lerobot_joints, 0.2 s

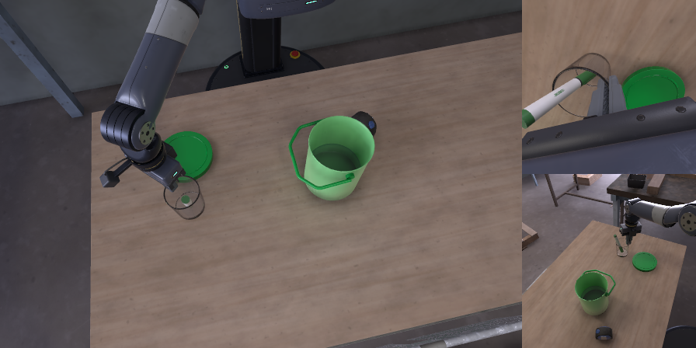R joints 33 80 26 3 74 12, 626 -359 97, 3 4 -100, -72 -69 -5, 4. Torso joints 479. Camera 991 -203 807, -44 6 -90, 21 98 -3
{"j1.pos": 33.4, "j2.pos": 79.9, "j3.pos": 26.0, "j4.pos": 3.2, "j5.pos": 73.8, "j6.pos": 11.7, "grip.pos": 4, "t1.pos": 478.7}

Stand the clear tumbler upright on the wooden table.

{"j1.pos": 33.4, "j2.pos": 81.0, "j3.pos": 25.7, "j4.pos": 3.4, "j5.pos": 72.9, "j6.pos": 11.6, "grip.pos": 4, "t1.pos": 478.8}
